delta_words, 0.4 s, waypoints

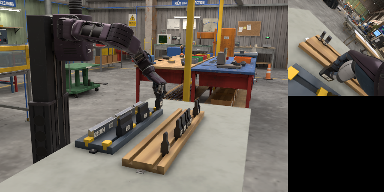R 77 285 1265, -1 100 0, 91 1 -41, 7, tips 13 29 104, 21 48 105, 6 49 105, -8 36 47, -19 35 43. Base. Camera 404, 0 22 98, 100 -2 0

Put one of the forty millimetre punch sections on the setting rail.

R left 19 down 11 away 56 cw 1 close 7t503517494i497491497m499493497r500499501l500500500 B500500500
